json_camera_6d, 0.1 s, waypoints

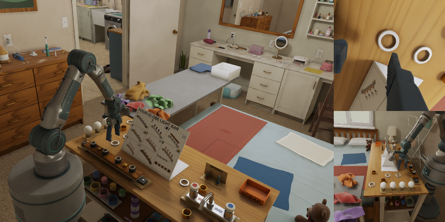R -328 151 1765, -1 84 55, 50 -47 73, 70. Base. Camera 1863, 7 -88 -46
{"arm": {"position": [-0.328, 0.151, 1.765], "rotation": [-0.864, -0.281, 0.417, 0.503, -0.470, 0.725], "gripper": 0.070}, "base": [0.000, 0.000, 0.000]}

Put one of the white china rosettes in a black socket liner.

{"arm": {"position": [-0.329, 0.154, 1.803], "rotation": [-0.796, -0.332, 0.506, 0.605, -0.437, 0.665], "gripper": 0.070}, "base": [0.000, 0.001, 0.000]}
